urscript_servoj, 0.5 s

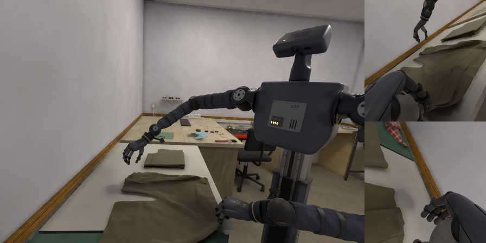R joints 24 81 -55 76 122 -11 -51, 510 -599 103, 23 -14 -96, 96 17 20, 41, tips 15 19 124, 21 74 126, 4 75 126, -13 76 122, -28 78 109. L joints 13 25 -51 103 62 -40 -30, 366 -62 53, -5 -42 -91, -36 85 -38, 0, tips 10 -51 120, 21 -56 126, 4 -59 128, -13 -47 122, -28 -49 109. Torso joints 791. Base. Camera 871 258 532, -62 -76 -20, -78 63 6
servoj([0.4172, 1.4172, -0.9574, 1.3262, 2.1361, -0.1842, -0.8881]) # right
rq_move(146) # right
set_thumb([0.015, 0.019, 0.124]) # right
set_index([0.021, 0.074, 0.126]) # right
set_middle([0.004, 0.075, 0.126]) # right
set_ring([-0.013, 0.076, 0.122]) # right
set_little([-0.028, 0.078, 0.109]) # right
servoj([0.2324, 0.4412, -0.8963, 1.8056, 1.0851, -0.7000, -0.5233]) # left
rq_move(255) # left
set_thumb([0.010, -0.051, 0.120]) # left
set_index([0.021, -0.056, 0.126]) # left
set_middle([0.004, -0.059, 0.128]) # left
set_ring([-0.013, -0.047, 0.122]) # left
set_little([-0.028, -0.049, 0.109]) # left
set_torso([0.791])
set_base([0.000, 0.000, 0.0000])

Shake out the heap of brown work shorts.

servoj([0.4788, 1.4742, -0.9974, 1.3813, 2.0443, -0.2034, -0.7608]) # right
set_index([0.021, 0.075, 0.126]) # right
set_middle([0.004, 0.074, 0.126]) # right
servoj([0.2445, 0.4484, -0.8768, 1.8796, 1.0409, -0.7542, -0.4389]) # left
set_thumb([0.020, -0.073, 0.107]) # left
set_index([0.020, -0.033, 0.116]) # left
set_middle([0.005, -0.043, 0.120]) # left
set_torso([0.765])
